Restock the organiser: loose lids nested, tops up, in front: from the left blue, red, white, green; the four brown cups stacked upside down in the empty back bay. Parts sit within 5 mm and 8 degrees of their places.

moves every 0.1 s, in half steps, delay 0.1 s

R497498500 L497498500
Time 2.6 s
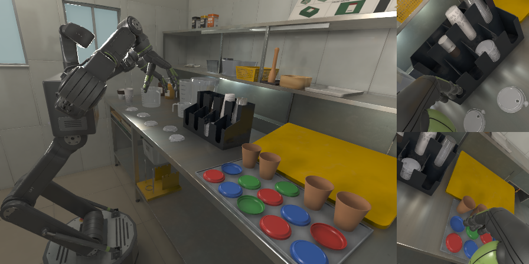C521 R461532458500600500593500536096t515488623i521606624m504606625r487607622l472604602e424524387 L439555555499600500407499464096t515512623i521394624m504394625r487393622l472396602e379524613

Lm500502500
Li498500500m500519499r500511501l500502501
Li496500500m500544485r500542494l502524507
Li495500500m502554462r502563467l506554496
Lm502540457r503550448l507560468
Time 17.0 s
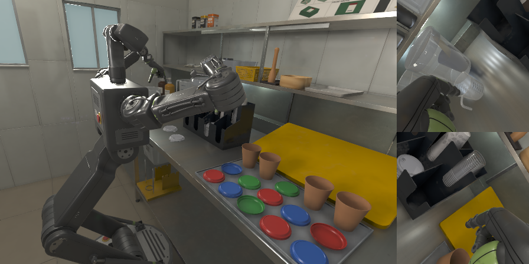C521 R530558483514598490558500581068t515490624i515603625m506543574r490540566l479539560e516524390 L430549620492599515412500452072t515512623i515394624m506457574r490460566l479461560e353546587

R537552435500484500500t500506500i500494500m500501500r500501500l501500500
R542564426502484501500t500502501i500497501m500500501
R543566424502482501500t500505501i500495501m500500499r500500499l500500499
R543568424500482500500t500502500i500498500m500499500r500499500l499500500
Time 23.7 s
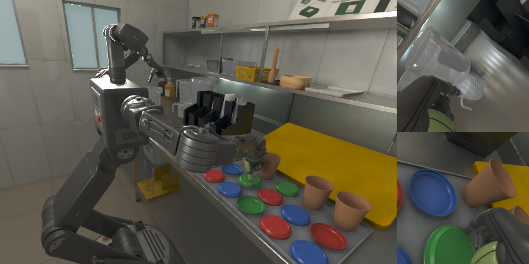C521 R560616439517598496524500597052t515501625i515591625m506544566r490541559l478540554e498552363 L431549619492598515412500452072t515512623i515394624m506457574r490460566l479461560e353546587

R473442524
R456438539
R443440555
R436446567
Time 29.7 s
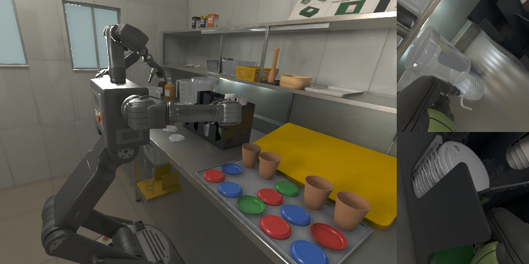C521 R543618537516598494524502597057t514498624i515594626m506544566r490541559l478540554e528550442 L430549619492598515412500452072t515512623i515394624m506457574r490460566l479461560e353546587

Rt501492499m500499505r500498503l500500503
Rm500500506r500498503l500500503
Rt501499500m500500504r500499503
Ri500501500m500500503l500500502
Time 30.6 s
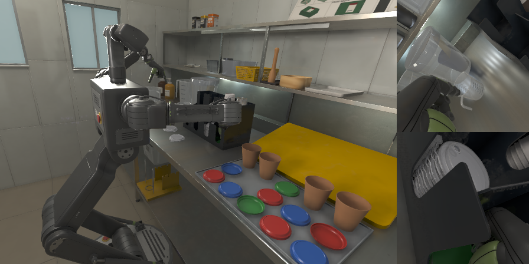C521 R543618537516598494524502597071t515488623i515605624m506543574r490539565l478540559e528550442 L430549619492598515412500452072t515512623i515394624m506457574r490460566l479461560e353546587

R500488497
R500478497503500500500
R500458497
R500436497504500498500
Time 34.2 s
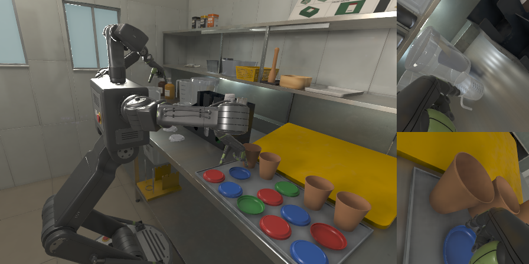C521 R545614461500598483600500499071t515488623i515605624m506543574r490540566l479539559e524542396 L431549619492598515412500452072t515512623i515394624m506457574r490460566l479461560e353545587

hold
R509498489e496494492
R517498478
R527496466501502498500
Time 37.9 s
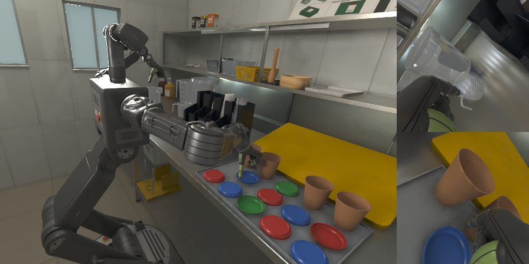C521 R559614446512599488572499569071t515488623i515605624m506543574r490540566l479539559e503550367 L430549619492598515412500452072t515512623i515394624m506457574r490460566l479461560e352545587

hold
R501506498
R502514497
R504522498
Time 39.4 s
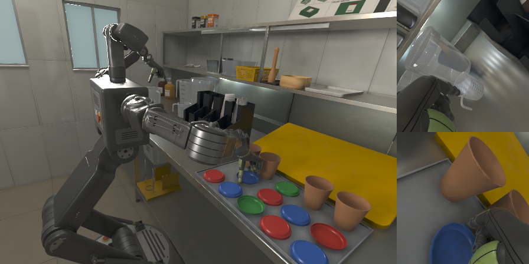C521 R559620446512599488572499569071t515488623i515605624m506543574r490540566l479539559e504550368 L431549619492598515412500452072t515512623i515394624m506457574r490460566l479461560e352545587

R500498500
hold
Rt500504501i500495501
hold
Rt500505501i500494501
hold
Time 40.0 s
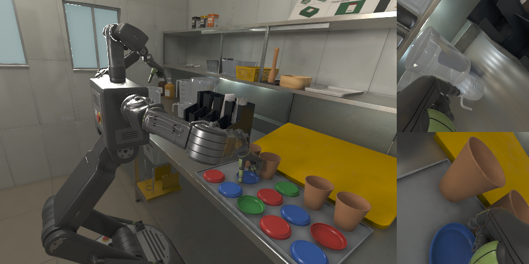C521 R560620446512599488572499569065t515492624i515600625m506543574r490540566l479539559e505550368 L431549619492598515412500452072t515512623i515394624m506457574r490460566l479461560e352545587

Rt500507502i500493502m500500498r500500499l500500499
Rt500507502i500493502m500500497r500500497l500500497
Rt500508502i500492502m500500497
Rm500500497r500500497l500500497
Ri500493501m500500497r500500497
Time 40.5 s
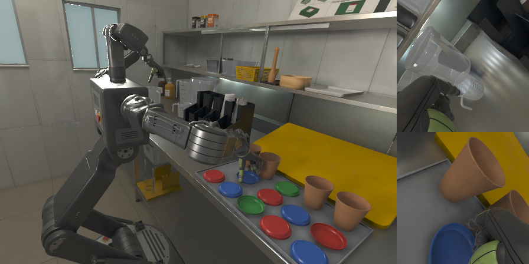C521 R560620446513599488572499569064t515492624i515599625m506543571r490540563l479539557e505550368 L430549619492598515412500452072t515512623i515394624m506457574r490460566l479461560e352545587

Rm500500497l500501498
hold
Rm500501498r500501498l500501499
hold
R501494498 L504496495498500499500
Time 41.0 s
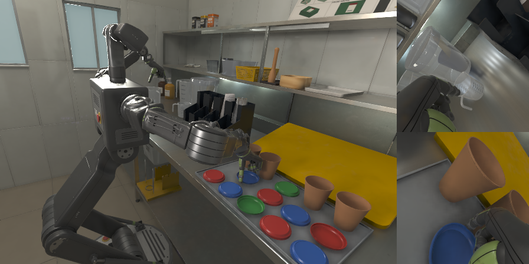C521 R560620446512599488572499569065t515492624i515599625m506544567r490541560l478541554e505550368 L430549619492598515412500452072t515512623i515394624m506457574r490460566l479461560e352545587

R501488498 L509490489493498497500
R497472500 L517482478485498493500
R492450501 L529474467478496490500
R482430506500502503500 L537470460472494488500
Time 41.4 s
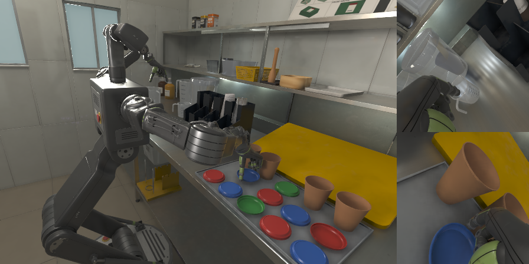C521 R559614446512599488572499569065t515492624i515599625m506545567r490541559l478541554e503550367 L435546615496600505413499450072t515512623i515394624m506457574r490460566l479461560e355543589

R470420515499504507500 L542470454467494484500
R461422520502510514500 L544474451464494484500
R454432525502514520500 L544476451466494485500
R454444525503518525500 L546482449467492484500
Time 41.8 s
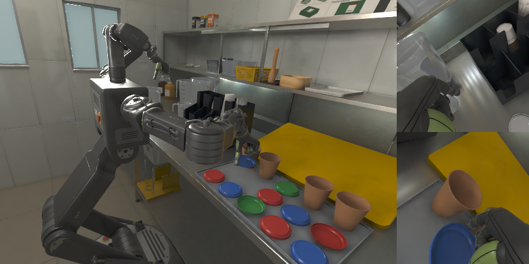C521 R551598451502599489576505564065t515492624i515599625m506545567r490541559l478541554e504548368 L444541603507598480415495447072t515512623i515394624m506457574r490460566l479461560e361540591

R460456524503522528500 L545488447467492484500
R464462522503522531500 L545494447464494484500
R464466522503522531500 L545498447464494484500
R464468525505522532500 L547504445467494484500
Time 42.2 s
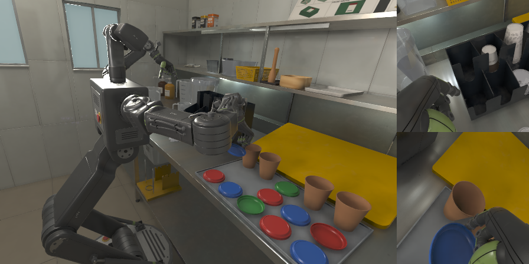C521 R542590456479598494583521552065t515492624i515599625m506545567r490541559l478541554e508544372 L455539591519588456418490444072t515512623i515394624m506457574r490460566l479461560e363540591

R465470528505522532500 L547508445467494484500
R466470529505524529500 L547512445465494483500
R465472531505524529500e514474524 L544518445464492484500
R465472534503522531500 L544522445466492485500
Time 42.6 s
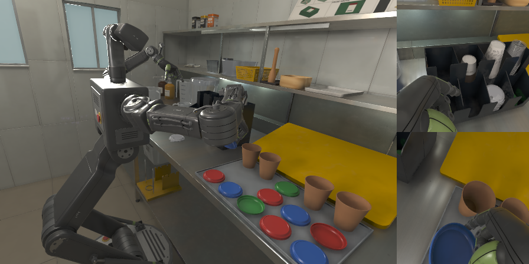C521 R533583463457590504584538539065t515492624i515599625m506545567r490541559l478541554e512539378 L466542578531571437419485443072t515512623i515394624m506457574r490460566l479461560e363542592

R467472535503522531500 L542526447467494484500e491512498
R468474536505522529500 L542528447465494483500e491510498
R470476535505522529500 L541530446465492483500
R470476537505522532500 L542532444467494484500
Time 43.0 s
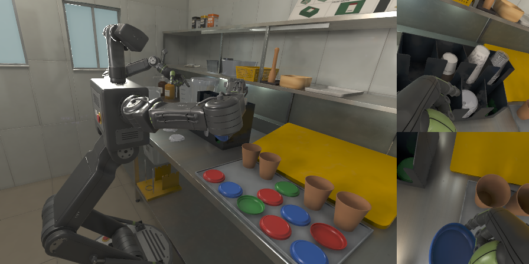C521 R526577472440578515579555527065t515492624i515599625m506545567r490541559l478541554e515535383 L475547566542549424420480443072t515512623i515394624m506457574r490460566l479461560e362545592

R472478542505524532500 L542534444467494484500
R473480543505524529500 L547534441468494485500
R475480541505522529500 L551536436472494488500
R478480541505522529500 L551532433478494490500
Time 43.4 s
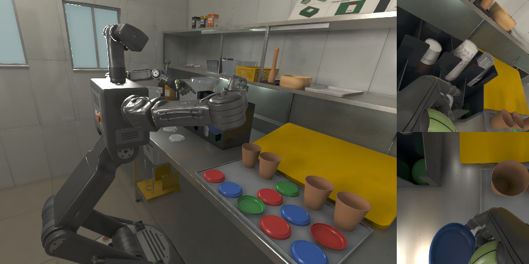C521 R520572482427562529568572517065t515492624i515599625m506545567r490541559l478541554e518533389 L486554553549526417420475445072t515512623i515394624m506457574r490460566l479461560e368547594

R479482539504520527500 L547526435485496493500e556488514
R479484539504520527500 L542518438491498495500e562492512
R479484542506520528500 L532510451e554508510
R478482547505522529500 L522504466498498499500e538512507
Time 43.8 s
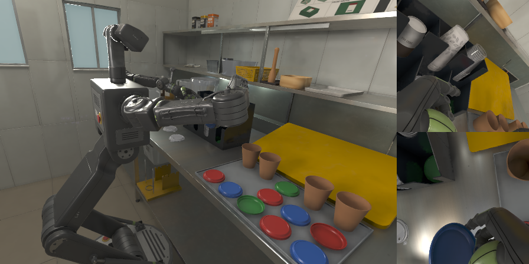C521 R516568492421545543553584510065t515492624i515599625m506545567r490541559l478541554e521533394 L495559540551517416420473446072t515512623i515394624m506457574r490460566l479461560e380546596

R480482548505522529500 L510500485
R480486551505522529500
R479486552505524529500e508498525
R479484552505524529500e508498525
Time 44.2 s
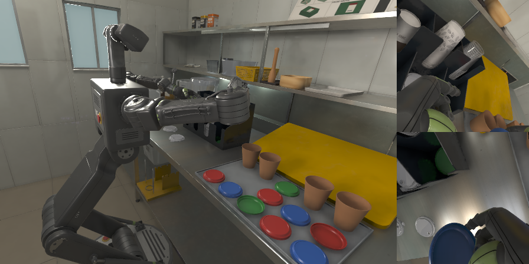C521 R512565504422525557535594506065t515492624i515599625m506545567r490541559l478541554e523533399 L497559538551517416420473446072t515512623i515394624m506457574r490460566l479461560e382547596

R479484555506524531500e510502529
R477486561505522529500e511500534
R476488565504518524500
R474488564503514518500
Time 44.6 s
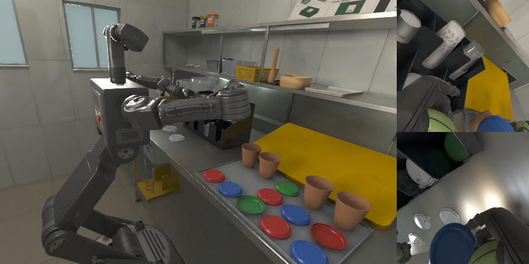C521 R508561518428507569515599505065t515492624i515599625m506545567r490541559l478541554e525533406 L497559538551517416420473446072t515512623i515394624m506457574r490460566l479461560e382547596

R477490551502508510500
R483492535502504504500
R490494515
hold
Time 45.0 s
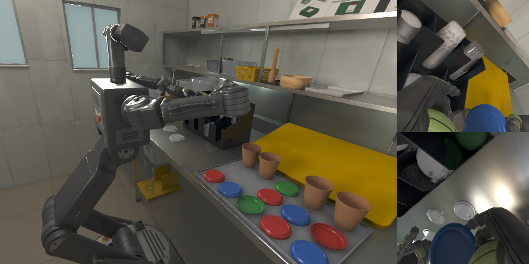C521 R504560527431503572510599506065t515492624i515599625m506545567r490541559l478541554e526532413 L496559539551517416420473446072t515512623i515394624m506457574r490460566l479461560e382547596

hold
hold
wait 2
R498500496 L498500499
hold
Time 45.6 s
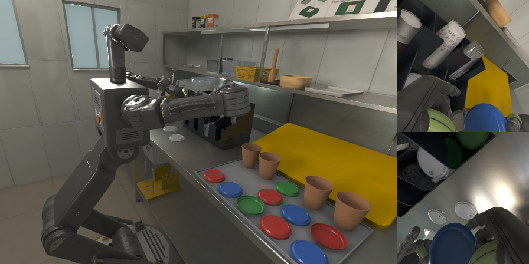C521 R504560526431503572510599506065t515492624i515599625m506545567r490541559l478541554e526532413 L497559539552517416420473446072t515512623i515394624m506457574r490460566l479461560e382547596

hold
L498500496
L502502488
L506506479498498499500
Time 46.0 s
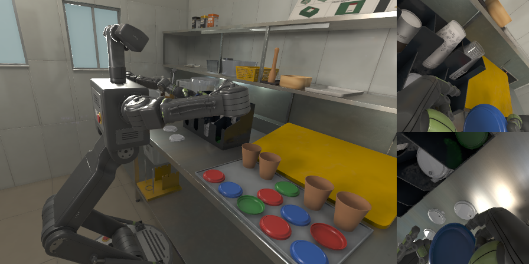C521 R504560526431503572510599506065t515492624i515599625m506545567r490541559l478541554e526532413 L496559538552517416420473446072t515512623i515394624m506457574r490460566l479461560e383548597

L512508466
L515508458498498499500
L516504461498498499500
L515502468498498499500
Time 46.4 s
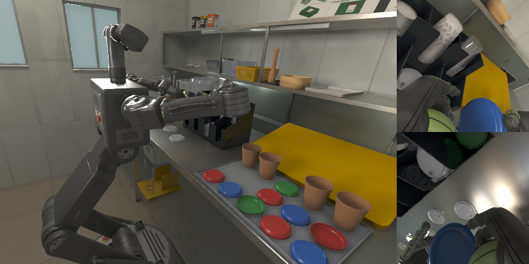C521 R504560526431503572510599506065t515492624i515599625m506545567r490541559l478541554e526532413 L499561531553516416421473445072t515512623i515394624m506457574r490460566l479461560e390553597

L512498479
L508498486
L503498493
hold
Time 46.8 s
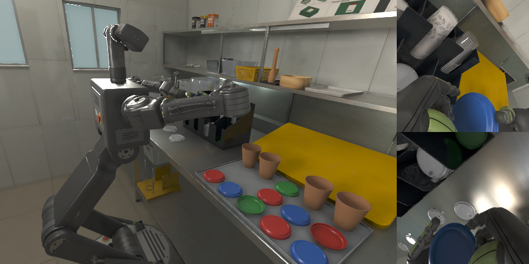C521 R504560526431503572510599506065t515492624i515599625m506545567r490541559l478541554e526532413 L502561527553515417421473445072t515512623i515394624m506457574r490460566l479461560e394555597

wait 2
Lt500495501i500504501
hold
Lt500494501i500505501
Lt500498501i500508501
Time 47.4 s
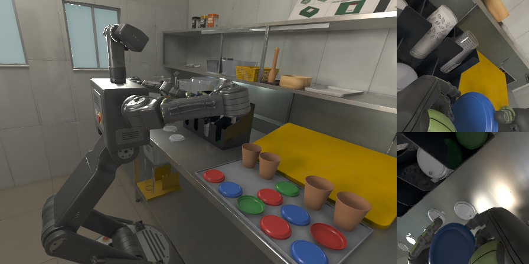C521 R504560526431503572510599506065t515492624i515599625m506545567r490541559l478541554e526532412 L502562527553515417421473445066t515509624i515398625m506457574r490460566l479461560e394555597

hold
Lt500493501i500503501
Lt500488502i500504501m500500497r500500497l500500498
Ll501500497
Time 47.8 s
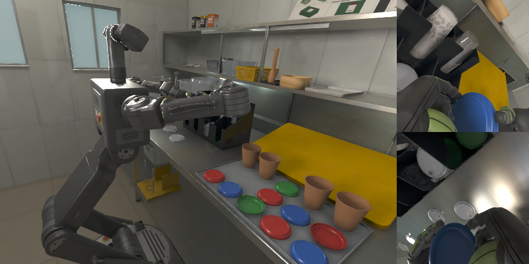C521 R504560526431503572510599506065t515492624i515599625m506545567r490541559l478541554e526532412 L502562527553515417421473445065t515509624i515402625m506457574r490460566l479461560e394555597

Lt500492502i500507502m500500497r500500497
Lm500500497r500500497l501500497
Lm500500497
hold
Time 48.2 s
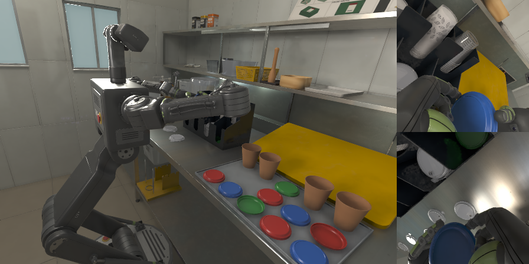C521 R504560526431503572510599506065t515493624i515600625m506545567r490541559l478541554e526532412 L502562527553515417421473445064t515507624i515401626m506457570r490460562l479461556e394555597

Rt500506501i500492502r500501500 Lm500500498r500499498l500499499
Rt500503501i500496501
R496498502t500499500i500499500r500499500
Rt500498500i500502500r500499500
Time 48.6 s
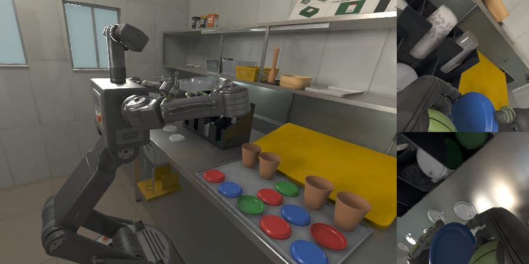C521 R504560526431503572510599506065t516492624i515600625m506545567r490542559l478541554e526532412 L502562527553515417421473445064t515508624i515401626m506456567r491460560l479460554e394555597

R497498498t500497499i500504499 Li500506501m500499499r499499499l500500499
R502498491t500497499i500506498m500500502r500500502l500500501
R508498483i500503499m500499504r500500503l500500502 L498498499
R516498474m500499505r500500504l500500503 L493496505
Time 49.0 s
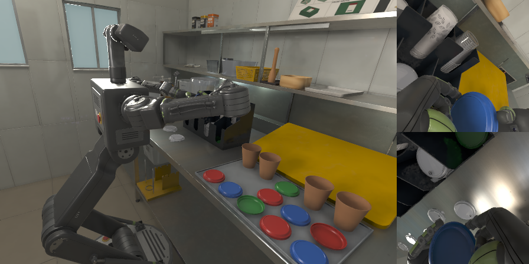C521 R505560525431503572510599506070t515489623i515603625m506544568r490540560l478541555e526533411 L502562527553515417421473445064t515507624i515401625m506456566r490459559l478460554e394555597

R524498460m500499505r500500504l500500502 L487494513
R528500446497498498500r500500502l500500502e491504457 L482484516507502501500
R524504435493496492500m500500502r500500502e486498453 L476468517514508501500
R517508424487496484500i500499500l501499502 L471452517522510502500e461430497
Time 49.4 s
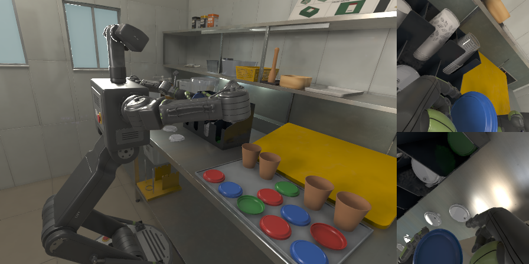C521 R510560516431505572512599505072t516488623i515606624m506543573r490540564l478541557e524534402 L499560530552518417421475445064t515507625i515400625m506455566r490459559l478460553e389549597

R509514415481494479500 L463442517529512502500
R504518408477492474500 L453440517533516503500
R504522406476492473500i500501500 L444452519535518505500
R505522407474490472500 L436464523535518505500
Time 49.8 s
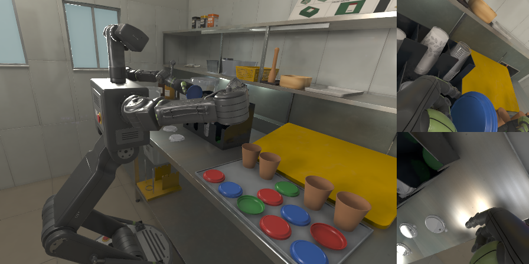C521 R512564500430522568525597494072t516488623i515605624m506543574r490540566l479540559e520533394 L492550534545534417417483447064t515507625i515400625m506455566r490459559l478460553e382539596

R507522408474490472500 L430476526535518505500
R508524409473490470500 L429486531535518505500
R511526409473492470500e474502462 L431494532535518505500
R514526412474492472500 L436502536535518505500
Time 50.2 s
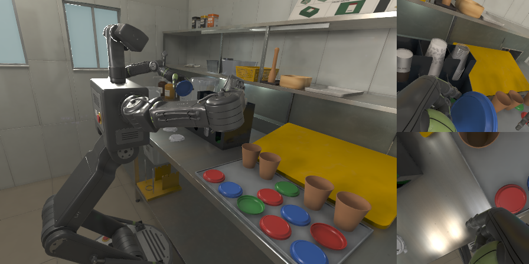C521 R514570479433548556544587478072t516488623i515606624m506543574r490540566l479540559e515534383 L478545541534555424411493455064t515507625i515400625m506455566r490459559l478460553e370539594

R519526413474490472500 L439508541536518503500
R523528413474490472500 L448514546536518503500
R525530415474490472500 L454520551535518505500
R528530417474490472500 L466526555535516505500
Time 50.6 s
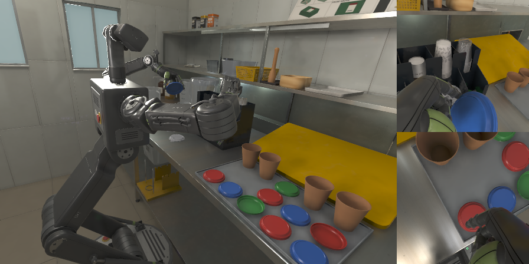C521 R519578457444573539564568465072t516488623i515606624m506543574r490540566l479540559e508539373 L464548552522576439405502468064t515507625i515400625m506455566r490459559l478460553e360543591

R531530420473492470500 L478528559535516505500
R535532421473492470500 L494532559535516505500
R538534423474490472500 L505534561535516505500t499493501i501508502
R542534426474490472500 L519534559535518505500
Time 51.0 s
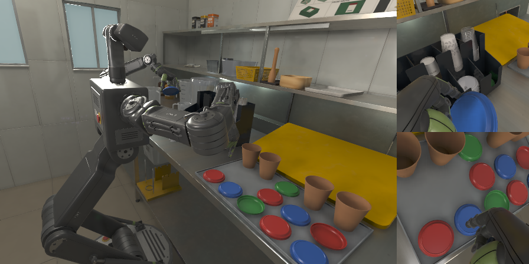C521 R526586439459589520579546458072t516488623i515606624m506543574r490540566l479540559e502546366 L460556565513590458402506480064t515507625i515400625m506455566r490459559l478460553e360544591

R543536427474492472500 L529534557536518503500e532488511
R543538430474492472500 L537532556536516503500e537484512
R547540432474492472500 L542528554536514503500e544486512
R548542433476492473500 L547528550536516503500e547486512
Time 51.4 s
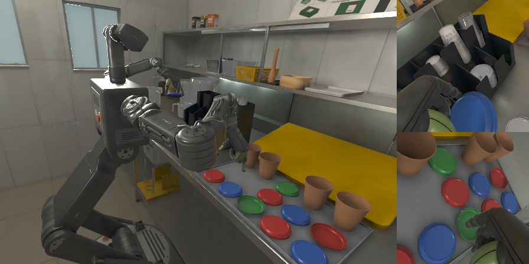C521 R535594424475597503587524457072t516488623i515606624m506543574r490540566l479540559e498551362 L465563577508597478400506493064t514507624i516401626m506455566r490459559l478460553e365542593

R550548435478492477500 L551528551536516503500
R552552439484494482500 L556526552533514503500
R549558442492496488500 L563528553530514504500t501493501i499507501
R539554454495498493500 L567524554526512503500
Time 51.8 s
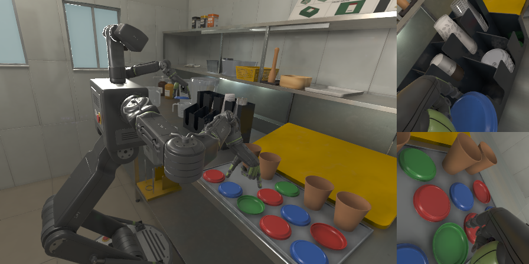C521 R547606408492599485592502460072t516488623i515606624m506543574r490540566l479540559e489557357 L478570590503600505400503508064t514507624i516401626m506455566r490459559l478460553e380539595

R527542470 L569520555519508502500
R514526486 L558514549510504500500
L542508537e540492498
R498500499 L522502520e524494499
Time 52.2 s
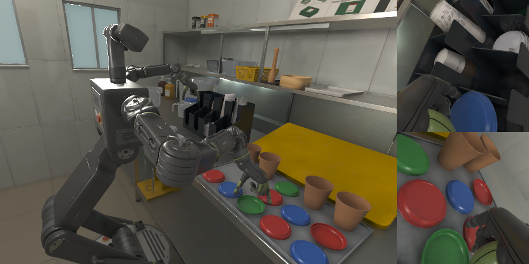C521 R553614402494598483592499460072t516488623i515606624m506543574r490540566l479540559e488558356 L492574601502599517401500514064t515507624i515401625m506455566r490459559l478460553e393538596

L507496508
L499498502501500498500
hold
hold
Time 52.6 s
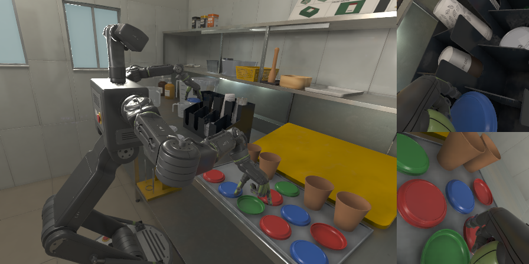C521 R553614402494598483592499460072t516488623i515606624m506543574r490540566l479540559e488558356 L494575603503599517401500514064t515507624i515401625m506455566r490459559l478460553e394538596

L498498499
hold
R498496503
hold
hold
